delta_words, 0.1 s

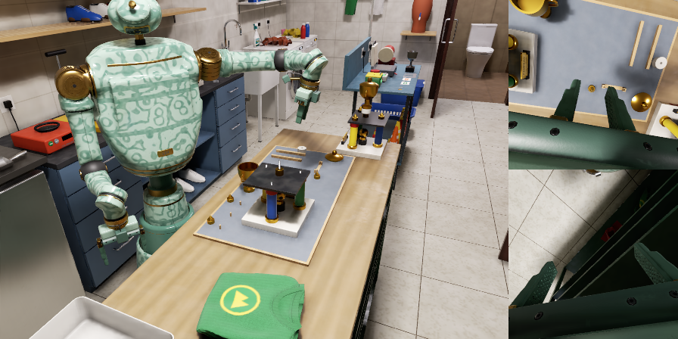R -441 774 913, 0 100 0, 87 0 49, 110. L 159 462 1281, -18 98 9, 45 0 89, 36. Base. Camera 1581, -1 46 89, 100 3 0

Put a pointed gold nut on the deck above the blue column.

R down 1 near 1 tipaway 0 L near 1 tipaway 0 B490512510
